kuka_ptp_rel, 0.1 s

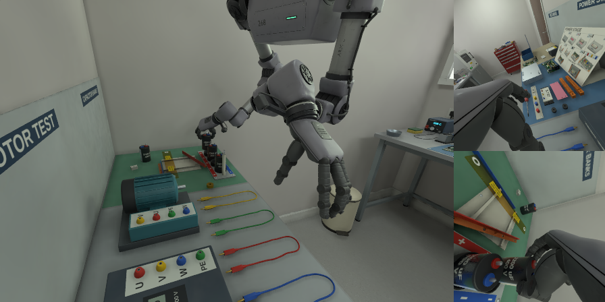R joints -46 2 99 -61 -55 64, 104 -405 122, -32 -47 -82, 81 -59 2, 44, tips 15 17 124, 23 76 125, 5 76 126, -12 43 56, -28 40 51. L joints -12 -7 117 -42 -88 81, 356 349 275, 20 -1 -98, -9 -100 -1, 96, tips 15 12 123, 26 -105 124, 5 -106 125, -16 -106 122, -40 -102 103. Torso joints 752. Base. Camera 671 532 499, -56 -74 -39, -80 60 2

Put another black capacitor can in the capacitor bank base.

R: PTP_REL {A1 0.43, A2 -0.12, A3 -0.40, A4 0.88, A5 -1.77, A6 1.27}
R: GRIP(28.4)
